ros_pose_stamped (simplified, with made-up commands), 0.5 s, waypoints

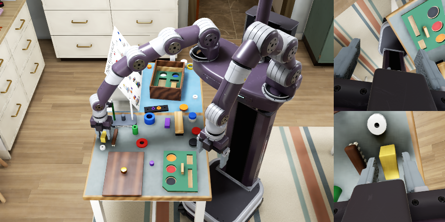R 505 -431 848, 0 0 -100, 55 -84 0, 42. L 437 150 1116, 0 0 -100, 0 -100 0, 94. Base. Camera 1167 599 2190, -52 -48 -70, -67 74 0
right_pose: {position: {x: 0.5046, y: -0.4309, z: 0.8478}, orientation: {x: -0.959, y: -0.284, z: 0.001, w: 0.002}}
right_gripper: {position: 0.0422}
left_pose: {position: {x: 0.4368, y: 0.1503, z: 1.1163}, orientation: {x: -1.000, y: 0.000, z: 0.001, w: 0.000}}
left_gripper: {position: 0.0940}
base: {forward: 0.0000, left: 0.0000, turn_left: 0.000}

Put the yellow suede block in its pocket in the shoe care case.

right_pose: {position: {x: 0.5050, y: -0.4311, z: 0.8574}, orientation: {x: -0.958, y: -0.288, z: 0.000, w: 0.000}}
right_gripper: {position: 0.0162}
left_pose: {position: {x: 0.4369, y: 0.1504, z: 1.1163}, orientation: {x: -1.000, y: 0.000, z: 0.000, w: 0.000}}
base: {forward: 0.0002, left: 0.0001, turn_left: 0.000}
